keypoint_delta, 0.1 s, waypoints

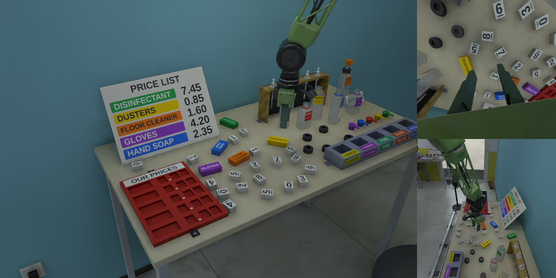R 248 581 1035, 0 100 -1, -33 -1 -95, 43. Base. Camera 1540, -1 52 85, 100 2 0

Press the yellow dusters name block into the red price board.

R503551553498500501499500500 B500500501
